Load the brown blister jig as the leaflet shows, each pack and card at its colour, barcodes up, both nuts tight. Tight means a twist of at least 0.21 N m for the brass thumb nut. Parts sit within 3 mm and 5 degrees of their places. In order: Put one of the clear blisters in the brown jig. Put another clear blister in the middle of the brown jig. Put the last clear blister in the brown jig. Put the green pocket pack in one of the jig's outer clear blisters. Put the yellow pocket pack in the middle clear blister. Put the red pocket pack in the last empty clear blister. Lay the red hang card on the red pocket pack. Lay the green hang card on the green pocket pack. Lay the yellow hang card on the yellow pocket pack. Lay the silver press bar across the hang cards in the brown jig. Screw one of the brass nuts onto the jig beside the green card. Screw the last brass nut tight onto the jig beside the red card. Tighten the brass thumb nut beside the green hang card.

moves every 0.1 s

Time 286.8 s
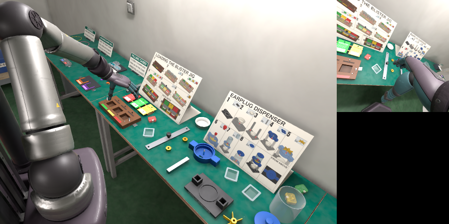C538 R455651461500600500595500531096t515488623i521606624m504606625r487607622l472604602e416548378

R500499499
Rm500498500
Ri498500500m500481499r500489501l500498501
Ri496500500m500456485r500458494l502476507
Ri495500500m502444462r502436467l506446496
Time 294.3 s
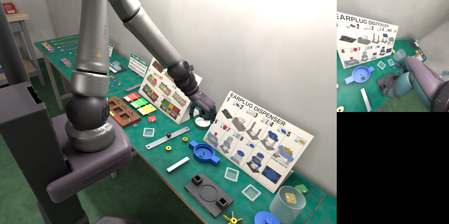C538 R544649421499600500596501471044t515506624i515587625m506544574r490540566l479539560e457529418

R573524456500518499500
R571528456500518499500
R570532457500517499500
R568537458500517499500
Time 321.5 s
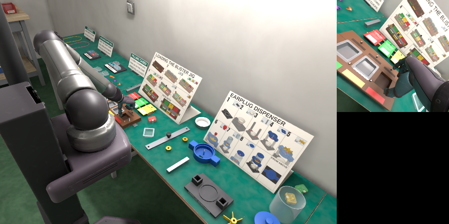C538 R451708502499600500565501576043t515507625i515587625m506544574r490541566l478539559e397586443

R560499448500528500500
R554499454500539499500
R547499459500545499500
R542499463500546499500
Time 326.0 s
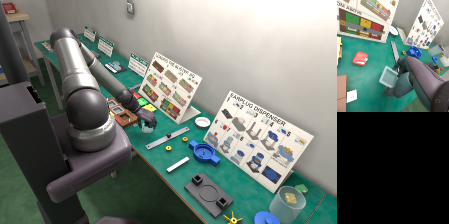C538 R481708476500600500600500502036t515511624i515582625m506544572r490541564l479539558e409585449

R463470526500478500500
R457479531500476500500
R454486532500475500500
R454492533500475500500
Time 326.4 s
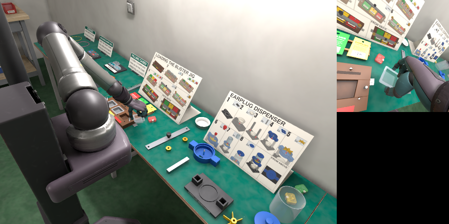C538 R467701487500600499596500529036t515511624i515582625m506544572r490541564l479539558e402578443

R453496533500474500500
R454501533501475500500
R455506532501477500500
R461512527501481500500
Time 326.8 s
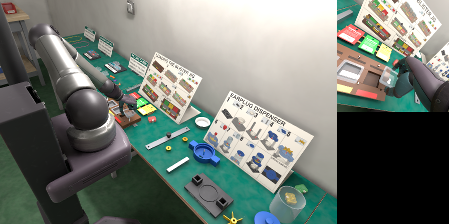C538 R452702499500600500584500554036t515511624i515582625m506544572r490541564l479539558e397579440

R470517521500485500500
R481518512500490500500
R490516506
R496511502
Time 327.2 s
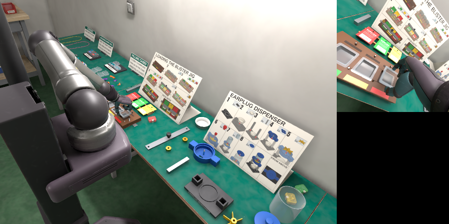C538 R446707503501600499578500563036t515511624i515582625m506544572r490541564l479539558e395585440

R499505500
hold
hold
hold
hold
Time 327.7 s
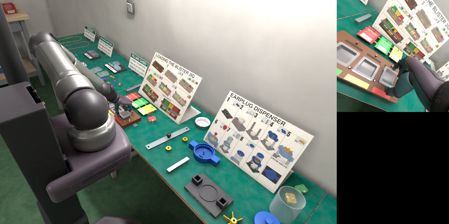C538 R446708503501600500577500563036t515511624i515582625m506544572r490541564l479539558e394587440

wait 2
R500504499
R501509500500499501500
R501511500
R501510500
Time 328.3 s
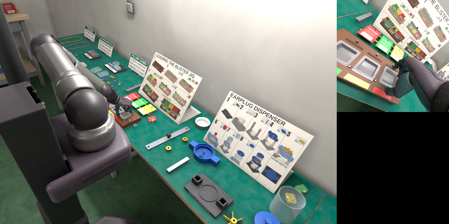C538 R446711504500600499577500564036t515511624i515582625m506544572r490541564l479539558e395588441

R500506499
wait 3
Rt500501500i500499500
Rt500499500i500499500
Rt500498500i500502500
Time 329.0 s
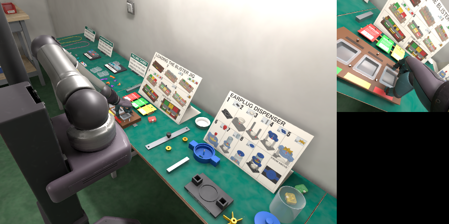C538 R446712504500600500577501564037t515510624i515582625m506544572r490541564l479539558e395590441

Rt500496500i500505500
Rt500496500
Rm500500501r500500501
Rl500500501
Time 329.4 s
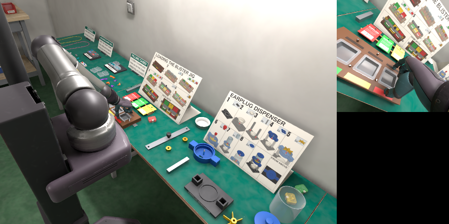C538 R446712504500600500577501564043t515506624i515586625m506544572r490541565l479539558e395590441

Ri500501500m500500502
Rr500500501
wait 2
R501492498t500504500i500498500
R502482498501501500500m500500499r500500499l500500499
R505467496501502500500t500503500m501500500r500499500l500500501
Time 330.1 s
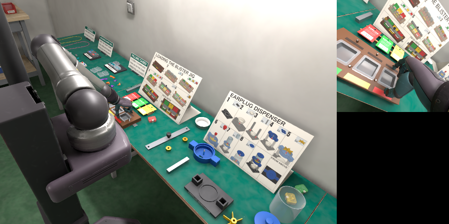C538 R446710504500600500577500564041t515508624i515586625m506544574r490541566l479539559e395588441

R510456492501503500500t500503500i500497500m500500499r500500499l500500499
R522446485501504501500m500500501r500500501l500500501
R535442478502505501500m500500499r500500499l500500499
R549445469502506502500t500502500i500498500m500500501r500500501l500500501
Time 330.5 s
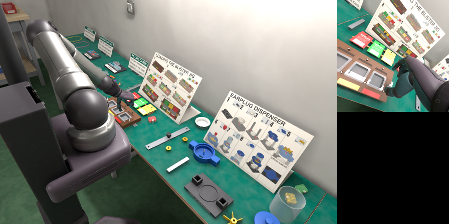C538 R452694500499600501580500560037t515511624i515583625m506544574r490540565l479539559e397573438

R557452463502507502500i500498500m500500499r500500499l500500499
R564461459502508502500t500500501i500499500m500500501r500500501l500500501
R567468457503508502500
R570475455503508502500t500499500e535477506
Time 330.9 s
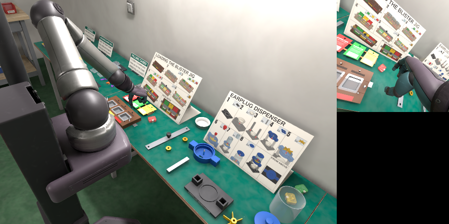C538 R471680487497600504584500554036t515511625i515582625m506544574r490540566l478539560e407559437

R571479453503508502500
R572484453503509502500
R572487453503509501500
R572490453503509501500
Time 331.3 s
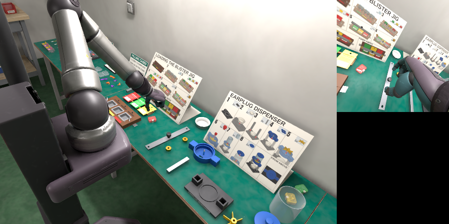C538 R494674472496600508589500545036t515511624i515582625m506544574r490540566l478539560e421553440

R573492452503508501500e558497516
R573494452503508501500e563500515
R573496452503508501500e567503512
R571497453503508501500e569504508
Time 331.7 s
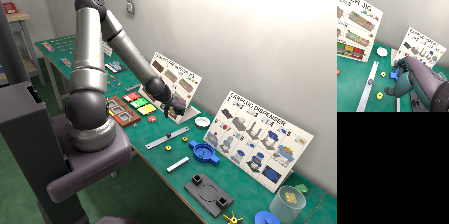C538 R518672457495599512593500537036t515511624i515582625m506544574r490540566l478539560e442553444

R569498454503507501500e569506503
R563499458503506501500e564506499
R556499462502505501500e557507496
R547499469502504500500e547506494
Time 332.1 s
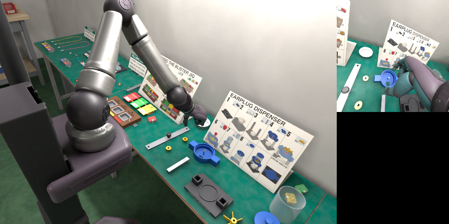C538 R539672442495599515595500530036t515511624i515582625m506544574r490540566l478539560e464555444

R538499474501503500500e538505494
R529500480501503500500
R521499485
R512500491
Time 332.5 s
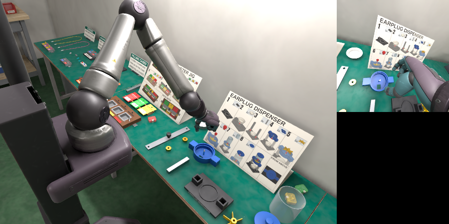C538 R550672435495598517596500527036t515511624i515582625m506544574r490540566l478539560e475556442

R505499495
hold
hold
hold
hold
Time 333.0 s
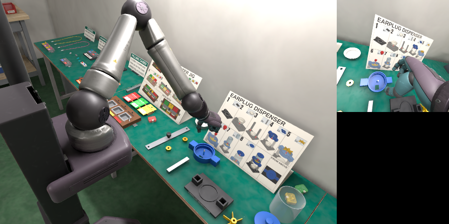C538 R551672434495598517596500527036t515511624i515582625m506544574r490540566l478539560e476556441

B500498500
B500491500
B500481500
B500470500
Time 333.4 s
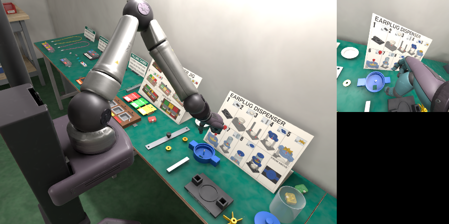C538 R554672431496599517596500527036t515511624i515582625m506544574r490540566l478539560e478556439

B500460500
B500452500
B500445499
B500439499
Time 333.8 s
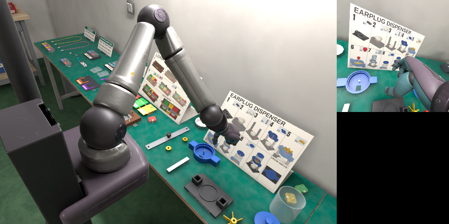C538 R568672414495598517596500526036t515511624i515582625m506544574r490540566l478539560e491556424

B500435500
B500432500
B501430500
B501430500
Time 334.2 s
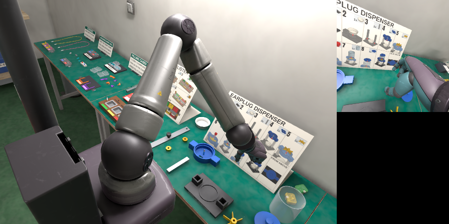C538 R587672392495598517596500526036t515511624i515582625m506544574r490540566l478539560e509556402

B500432500
B500435499
B500440499
B500446500
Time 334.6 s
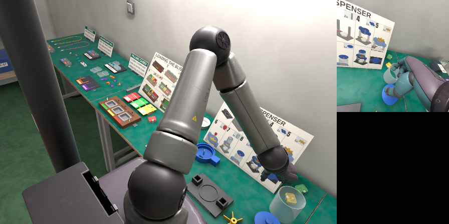C538 R605672371495598517596500526036t515511624i515582625m506544574r490540566l478539560e527556381

B500453500
B501461500
B501470500
B500480500
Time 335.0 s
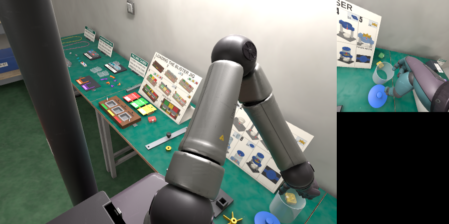C538 R615672359495598517596500526036t515511624i515582625m506544574r490540566l478539560e539556367

B500490500
hold
hold
hold
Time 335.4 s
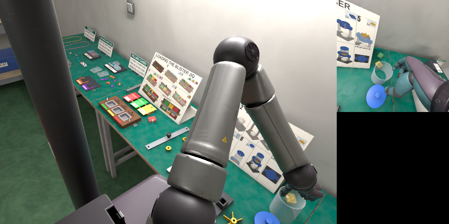C538 R615672358495598517596500526036t515511624i515582625m506544574r490540566l478539560e540556366

hold
hold
hold
hold
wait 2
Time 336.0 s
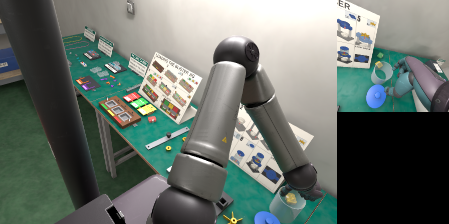C538 R615672358495598517596500526036t515511624i515582625m506544574r490540566l478539560e540556366

hold
R499500499
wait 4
R502495501
R505491503500502500500
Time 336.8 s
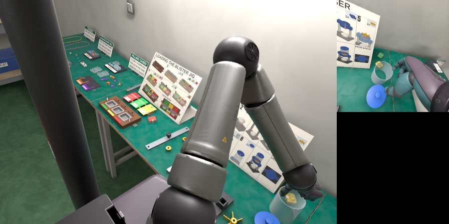C538 R615672359495598517596500526036t515511624i515582625m506544574r490540566l478539560e540556366

R513491510501507500500
R522494517501514500500
R535500528502524500500
R545504537503531500500
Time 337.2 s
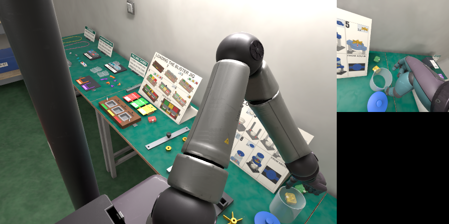C538 R624670365498598519600500509037t515511624i515582625m506544574r490540566l478539560e541553363

R553510544504534500500
R557515548505532499500
R558524547505523499500
R555533545505510499500e554545493
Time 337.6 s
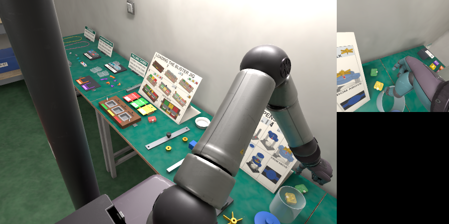C538 R643676381505597523597500477037t515511624i515582625m506544574r490540566l478539560e555558359

R549544538505495499500
R541552531505482499500
R531555522504475499500
R521555515504472499500
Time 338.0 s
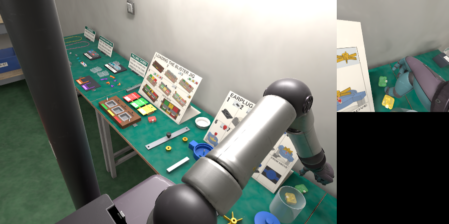C538 R656693391501596528600501494037t515511624i515582625m506544574r490540566l478539560e572575355

R513549508503474499500
R507542504503478500500
R503531501502484500500e525531477
R501522499501489500500e517523483
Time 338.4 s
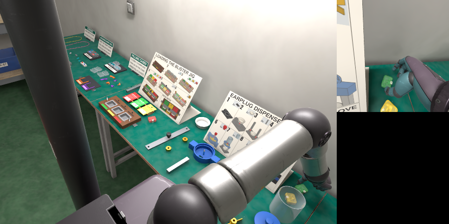C538 R659706393494595530599500517037t515511624i515582625m506544574r490540566l478539560e584589345

R499512500501493499500e508514492
Re505508495
Re502503497
Re501502499
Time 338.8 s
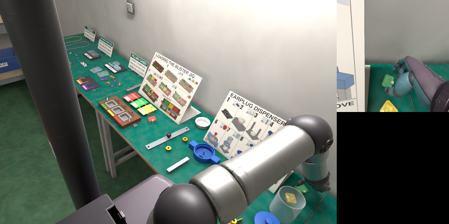C538 R659708393494595530598500521037t515511624i515582625m506544574r490540566l478539560e586592343

Re501501499
Re501501499
Re501501499
Re501501498
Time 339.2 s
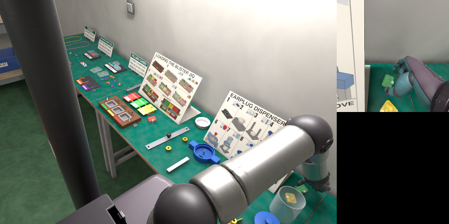C538 R659708393494595531598500521037t515511624i515582625m506544574r490540566l478539560e586592343

Re500501500
hold
hold
hold
hold
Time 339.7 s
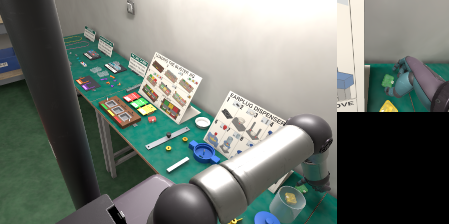C538 R659708393494595530598500521037t515511624i515582625m506544574r490540566l478539560e586592344

hold
hold
R498499499
hold
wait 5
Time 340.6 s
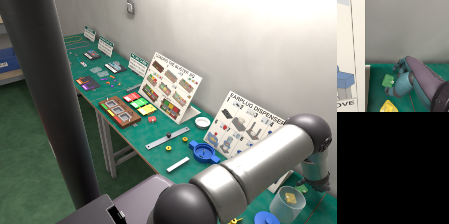C538 R659708393494595530598500521037t515511624i515582625m506544574r490540566l478539560e585592344

R499505499
R499511499500499500500e503512498
R499518499e506519495
R500521500500498500500e505522495
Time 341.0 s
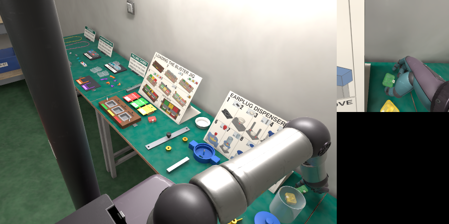C538 R659712393493595530598500522037t515511624i515582625m506544574r490540566l478539560e586594344

R500520499e504522497
R500515499e501517500
R499509499500500500500e500511501
Re501506499
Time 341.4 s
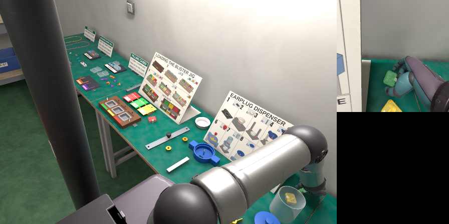C538 R659717393493595530597500523037t515511624i515582625m506544574r490540566l478539560e587600343

hold
hold
hold
hold
Rt500512500i500489500
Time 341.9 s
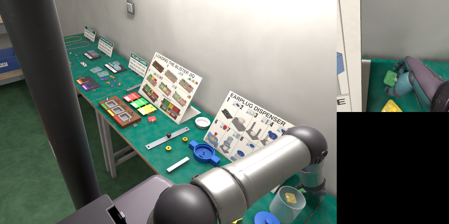C538 R659717393493595530597500523036t515511624i515582625m506544574r490540566l478539560e587601343

R499499499t500503500i500498500m500500499r500500499l501500499
Rt500504500i500497500m499500500r499500500l501500500
Ri500498500
Rt500502500i500495500m500500499r500500499l500500499
Rm501500498
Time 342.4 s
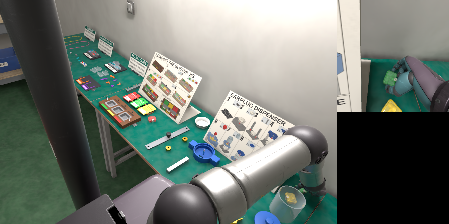C538 R659717393493595530597500523028t515516624i515575626m506544573r490540565l479539559e587601343

Rr500500498l500501498
Rt501503500
Rm500500499
hold
Rt500502500
